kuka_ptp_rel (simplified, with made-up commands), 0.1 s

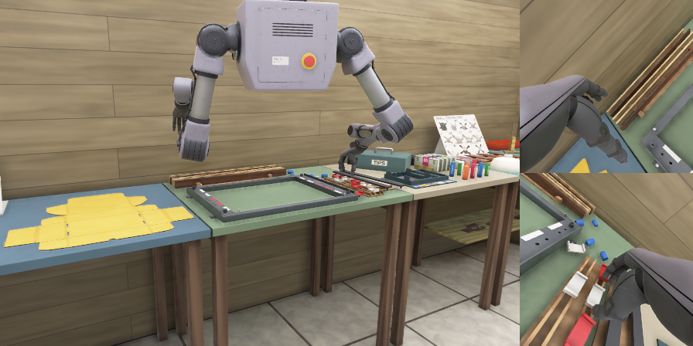R joints -10 37 96 46 -47 -16, 435 -444 64, 3 1 -100, 96 26 3, 52, tips 15 13 124, 23 80 125, 5 80 125, -11 40 66, -27 38 60. L joints 1 11 133 9 -96 8, 430 300 255, 0 0 -100, -100 0 0, 96, tips 15 12 123, 26 -105 124, 5 -106 125, -16 -106 122, -40 -102 103. Torso joints 731. Base. Camera -1239 349 462, 95 -21 -22, -21 -98 0

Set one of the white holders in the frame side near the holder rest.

R: PTP_REL {A1 0.65, A2 -1.20, A3 -1.72, A4 -0.03, A5 0.73, A6 -1.69}
R: GRIP(52.2)
L: PTP_REL {A1 0.00, A2 0.11, A3 -0.01, A4 0.07, A5 0.02, A6 0.06}
